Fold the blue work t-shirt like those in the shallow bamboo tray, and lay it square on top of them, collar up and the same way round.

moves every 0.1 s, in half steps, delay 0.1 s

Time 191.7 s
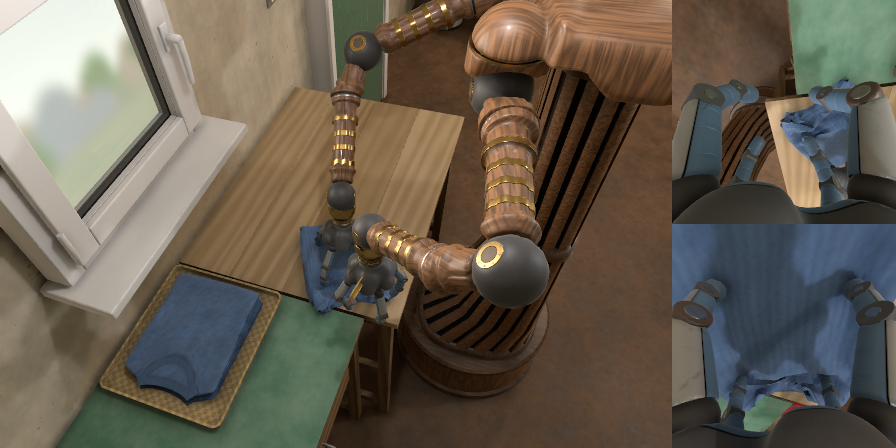C551 R488832486500600498579499439196t500391679i610500678m500610678r390500679e507704573 L506794427500600500404500470101t500560679i560500679m500440679r440500679e556664359

R502502502t500499500
R502500500
hold
hold
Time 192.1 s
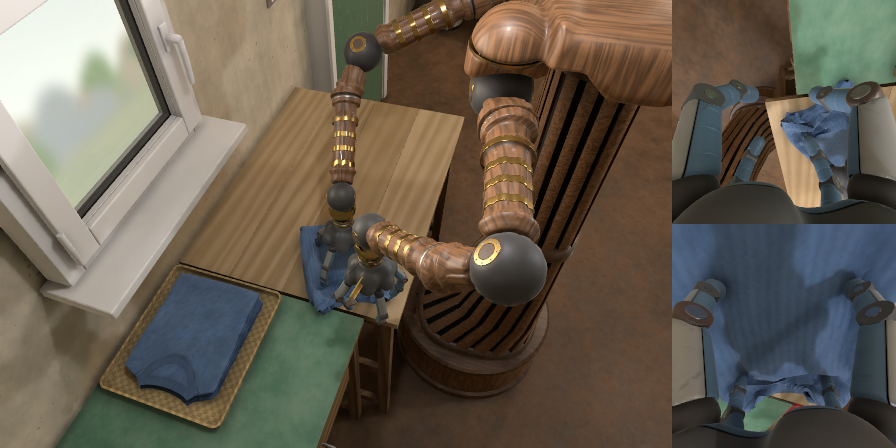C551 R488833486500600498579499439196t500390679i611500678m500610678r390500679e507705573 L506795426500600500404500471101t500560679i560500679m500440679r440500679e555662359

R502500502i499500501m500499501
Ri498500501
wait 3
Rt500501500
Ri498500501
Rr501500500
R502502502t500500501
R502504502
R502504502
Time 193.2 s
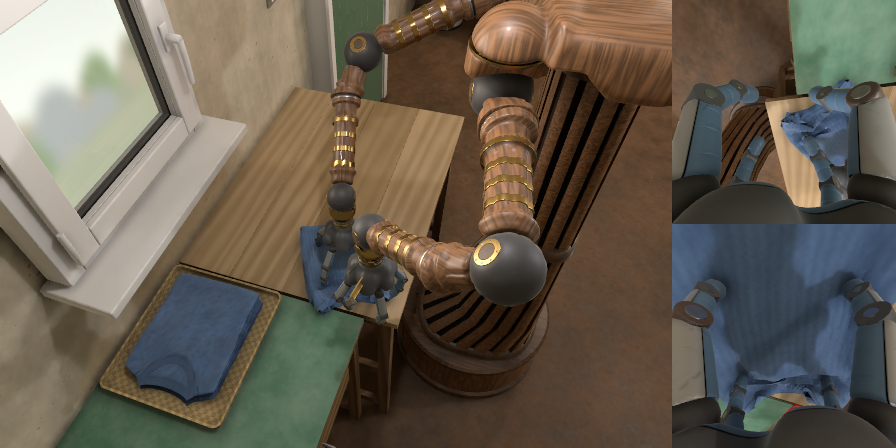C551 R488833486500600498579499439196t500390679i610500679m500610679r391500679e507705573 L506795426500600500404500471101t500560679i560500679m500440679r440500679e555663359

R503504504
R501504510
R500504514m500499500r499500501
R499504520
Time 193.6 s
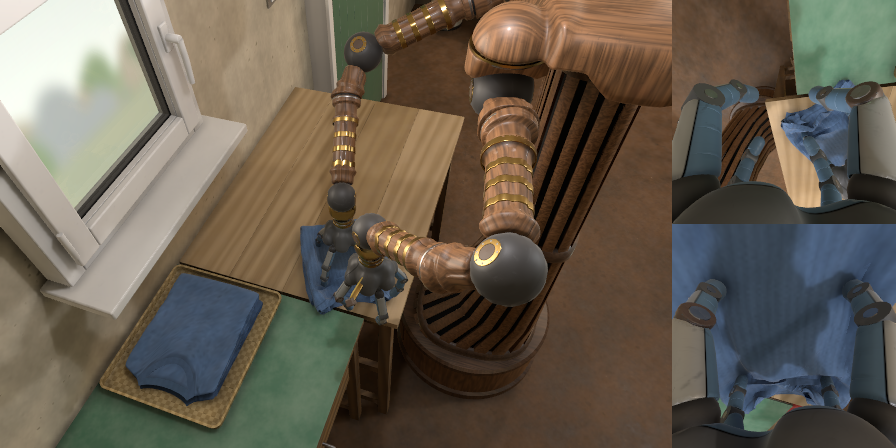C551 R488833487500600499579499439196t500390680i609501679m500610679r391500679e507705573 L506795426500600500404500471101t500560679i560500679m500440679r440500679e555663359

R498504529t500500499
R499504535i499499500r501500500
R500502538r502500500
R496502543e499498531
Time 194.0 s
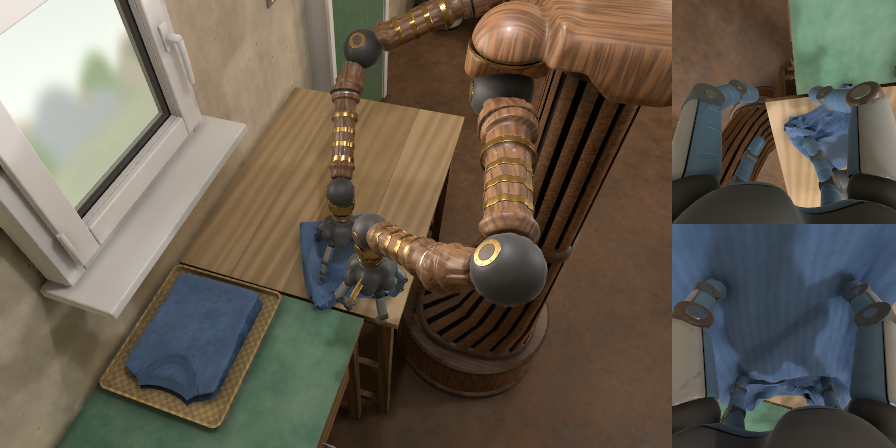C551 R487833493500600499579499439196t500391679i608501679m500610679r389500679e507705578 L506795426500600500404500471101t500560679i560500679m500440679r440500679e555663359

R496504543i501498500e498494529
R497504545t500499500r501499500
R497502545
R497502545i501498500m501498501
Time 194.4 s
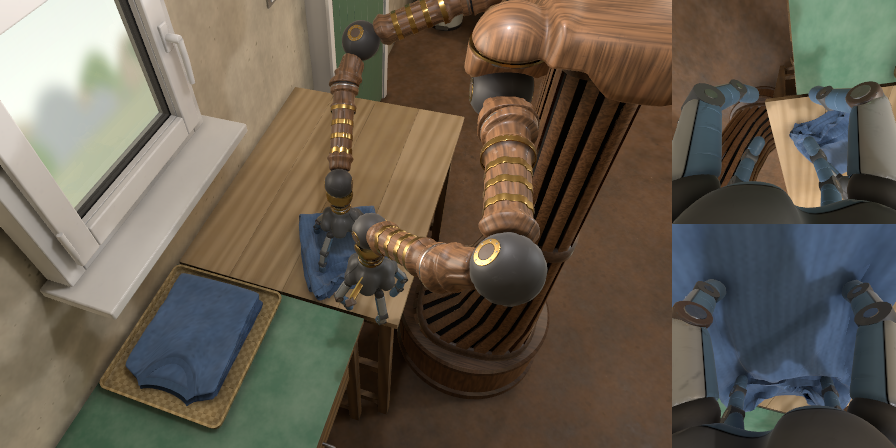C551 R486833501500600499579499439196t500390679i609501679m500610679r390500679e506703585 L506795426500600500404500471101t500560679i560500679m500440679r440500679e555663359

R497504545
R496504543500508500500i500498499
R498502543500522500500e503500534
R500502540498528500500e503500532
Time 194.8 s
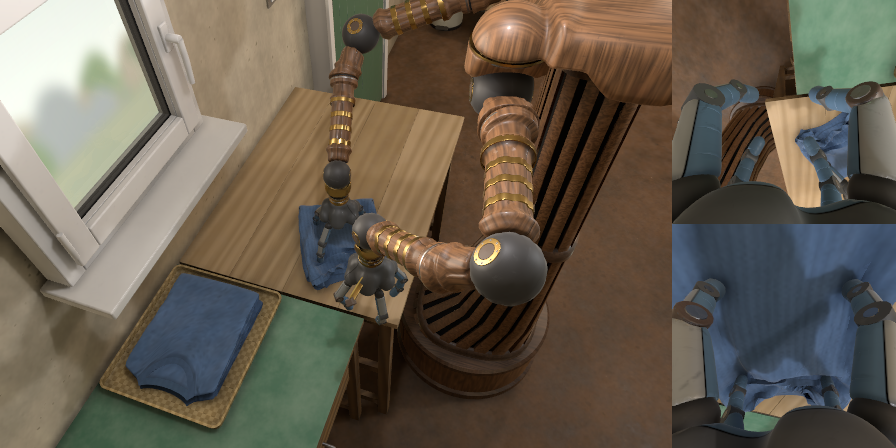C551 R485833510500600499576499435196t500390679i609499679m500610679r390500679e506703593 L506795426500600500404500471101t500560679i560500679m500440679r440500679e555663359

R502502538498528500500t500501500
R505502534500526500500i501500500
R506504529500522500500i502500500m500499500
R506502525500518500500i502501500
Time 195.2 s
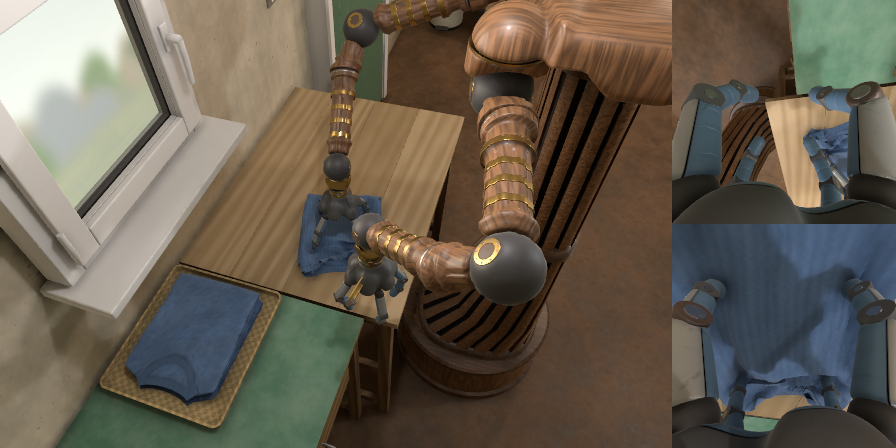C551 R485833517500600499562499422196t500390678i609499678m501610679r390500679e507702600 L506795427500600500404500471101t500560679i560500679m500440679r440500679e555662359

R505502521500516500500
R506502515498512500500
R506502511498508500500
Ri500501500
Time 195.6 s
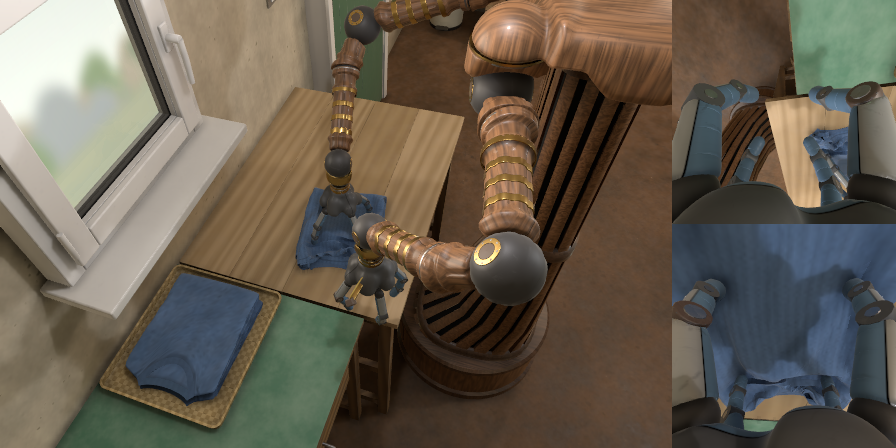C551 R485833521500600498554499416196t500390678i610499679m501610679r390500679e508703604 L506795426500600500404500471101t500560679i560500679m500440679r440500679e555662359

Rt500500501m499499501
hold
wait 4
R503504508500506500500i500501501
R504504514500510500500
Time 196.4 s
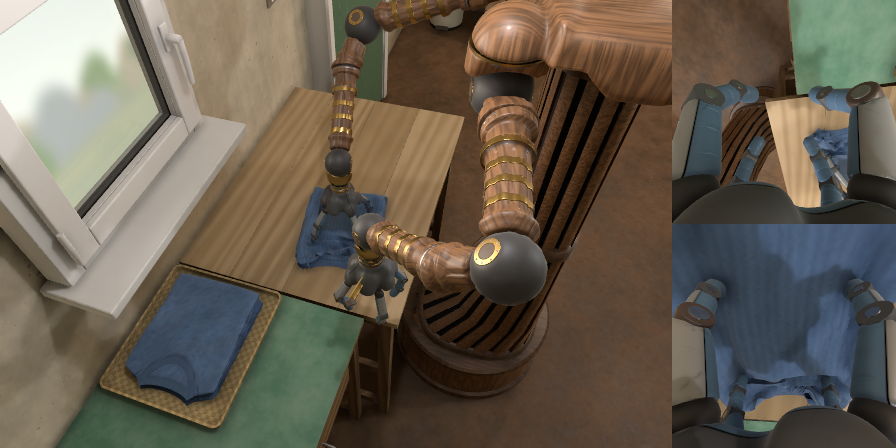C551 R486833521500600499554499416196t500390679i610500679m500610679r390500679e508703605 L506795426500600500404500471101t500560679i560500679m500440679r440500679e555662359

R507502517498514500500m499498500e502500512
R509502521498518500500
R512504527498522500500
R515504532498526500500t500501499i501500499r500500501
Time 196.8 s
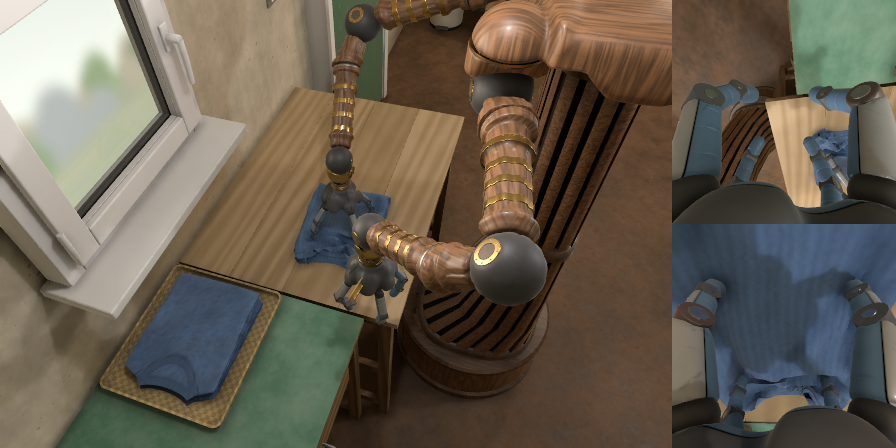C551 R486833524500600499546499411196t500390679i609501680m500609679r390500679e508702607 L506795426500600500404500471101t500560679i560500679m500440679r440500679e555663359

R519504536498530500500
R522504537500534502500r501500500
R524502537500534502500i501499499
R525502535498532500500e516510536
